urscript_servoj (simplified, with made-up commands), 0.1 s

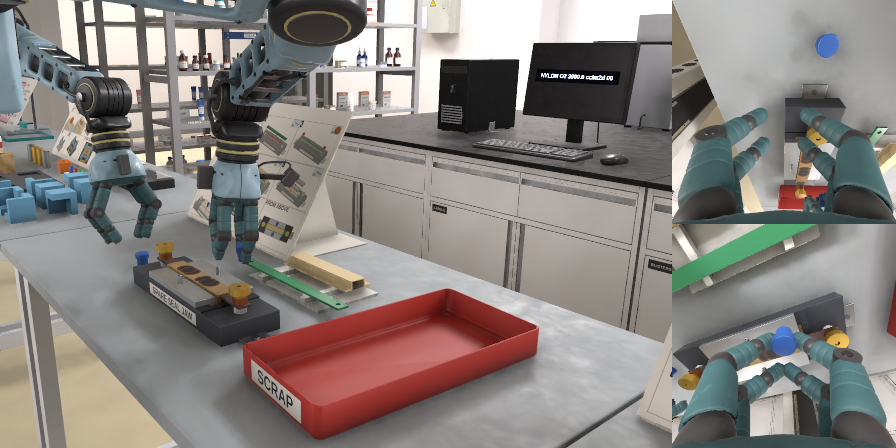R joints 86 28 -113 106 -95 66 8, 377 -60 946, -9 4 -100, -33 -94 -1, 13, tips 18 -14 130, 19 15 130, -19 6 127, -19 -6 127. L joints 71 65 -107 132 -116 57 71, 305 156 938, 0 -25 -97, 100 0 0, 33, tips 18 25 131, 19 -25 131, -19 -24 131, -19 24 131. Torso joints 831. Base. Camera -53 -843 1232, 60 75 -27, 78 -62 0
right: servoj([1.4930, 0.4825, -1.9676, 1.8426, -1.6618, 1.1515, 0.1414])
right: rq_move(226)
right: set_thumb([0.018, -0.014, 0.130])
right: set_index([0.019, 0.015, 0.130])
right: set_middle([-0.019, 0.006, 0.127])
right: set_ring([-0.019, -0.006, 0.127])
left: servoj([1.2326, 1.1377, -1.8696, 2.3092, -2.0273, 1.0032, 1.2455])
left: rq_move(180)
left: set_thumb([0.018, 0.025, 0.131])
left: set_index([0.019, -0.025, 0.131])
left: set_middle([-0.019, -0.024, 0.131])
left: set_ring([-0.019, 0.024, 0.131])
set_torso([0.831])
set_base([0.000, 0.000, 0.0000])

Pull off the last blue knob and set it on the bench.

right: servoj([1.4882, 0.7261, -1.9930, 1.9101, -1.7086, 1.0843, 0.5817])
right: rq_move(255)
right: set_thumb([0.018, 0.003, 0.122])
right: set_index([0.019, -0.013, 0.116])
right: set_middle([-0.019, -0.012, 0.117])
right: set_ring([-0.019, 0.012, 0.117])
left: servoj([1.2227, 1.1296, -1.8689, 2.3302, -2.0436, 1.0019, 1.2759])
set_base([0.000, 0.000, 0.0001])
